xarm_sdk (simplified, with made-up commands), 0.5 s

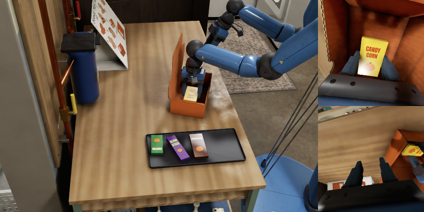R 524 -209 923, 40 13 -91, -33 94 -1, 44. L 553 8 817, 0 0 -100, 100 3 0, 55. Base. Camera 379 1279 1822, 19 -74 -65, -97 -26 1
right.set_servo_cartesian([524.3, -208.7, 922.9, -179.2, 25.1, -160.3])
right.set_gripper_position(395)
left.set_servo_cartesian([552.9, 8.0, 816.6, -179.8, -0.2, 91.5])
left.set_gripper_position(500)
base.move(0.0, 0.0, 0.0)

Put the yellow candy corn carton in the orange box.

right.set_servo_cartesian([524.4, -208.8, 922.7, -179.2, 25.1, -160.3])
left.set_servo_cartesian([553.0, 8.9, 798.5, -180.0, 0.0, 91.6])
left.set_gripper_position(441)
